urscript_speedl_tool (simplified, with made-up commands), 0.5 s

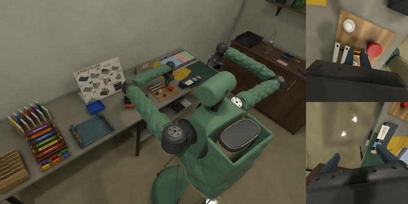R 617 944 1336, 0 100 -1, -92 0 38, 110. L 244 1191 1389, 0 100 -1, 70 -1 -72, 18. Base. Camera 2052, 7 72 69, 100 -9 0

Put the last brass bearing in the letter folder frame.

right: speedl(in_tool([0.002, 0.001, -0.001, 0.00, 0.00, 0.00]), a=5)
right: rq_move(0)
left: speedl(in_tool([-0.194, -0.011, -0.090, -0.01, 0.00, -0.42]), a=5)
left: rq_move(255)
set_base([0.000, 0.000, 0.000])
